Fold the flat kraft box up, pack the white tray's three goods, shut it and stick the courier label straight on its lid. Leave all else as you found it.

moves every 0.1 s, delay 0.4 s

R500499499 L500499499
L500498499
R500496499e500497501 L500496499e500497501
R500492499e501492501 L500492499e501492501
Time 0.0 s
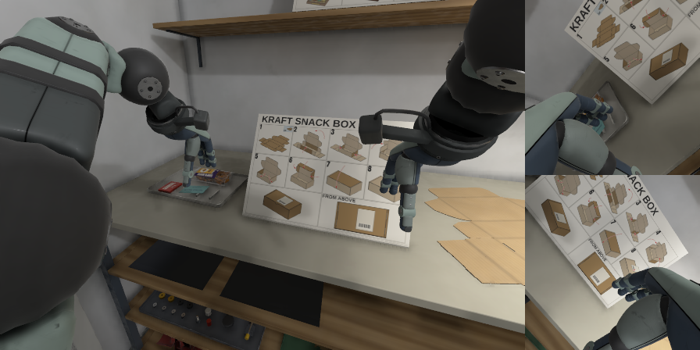C524 R552541318501600500526499597081t513490603i518589604m503590605r489590602e569513237 L472545354500600499474499404080t513510603i518411604m503411605r489410602e472516270 E515524

R500488498e501488501 L500488498e501488501
R500485498e501485501 L500485498e501485501
R500481499e500482501 L500481499e500482501
R500477499e499479501 L500477499e499479502
R500474499e497478501 L500474499e497478502
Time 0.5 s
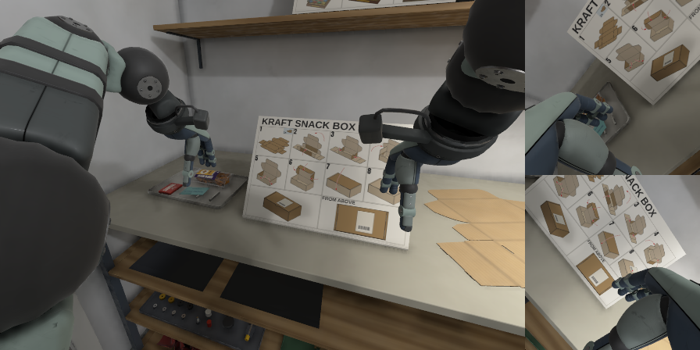C524 R552541318501600500526500597081t513490603i518589604m503590605r489590602e568513237 L472545354500600499474499404080t513510603i518411604m503411605r489410602e471517270 E515524

R500472499e494478502 L500472499e494478502
R500475499e496479502 L500475499e496479502
R500479499e499480501 L500478499e499480502
R500480499e501480501 L500479499e500480501
R500479499e500480501 L500479499e500480501
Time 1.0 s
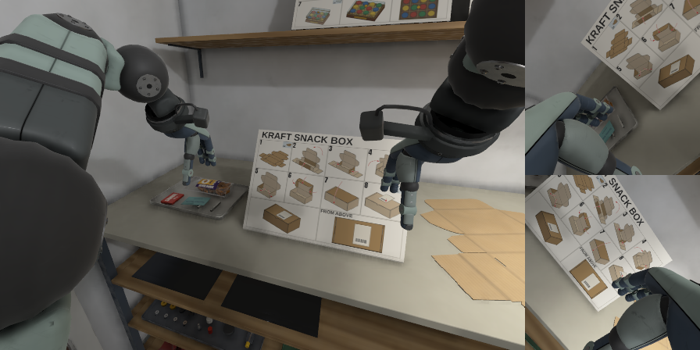C524 R552540318501600500526500597081t513490603i518589604m503590605r489590602e568514237 L472544354500600499474499404080t513510603i518411604m503411605r489410602e471517270 E515524

R500478499e499479501 L500478499e500480501
R500479499e501479501 L500479499e501479501
R500478498e501479501 L500479499e501479501
R500477498e500479501 L500477498e499479501
R500478499e500479501 L500477498e500479501
